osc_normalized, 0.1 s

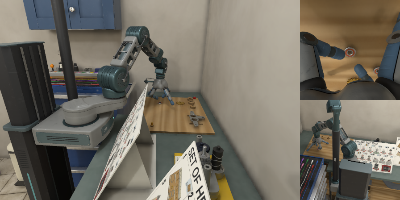R 391 480 836, 0 0 -100, 72 70 0, 35, tips 0 -27 128, 124 0 138, 0 27 128, -124 0 138. Base. Camera 447 -700 1292, -10 93 -36, 99 11 0

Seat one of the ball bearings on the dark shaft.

[-0.002, 0.000, -0.003, 0.000, 0.000, 0.000, 0.56, 0.000, 0.000, 0.000, 0.000, 0.000, 0.000, 0.000, 0.000, 0.000, 0.000, 0.000, 0.000, 0.000, 0.000, 0.000]
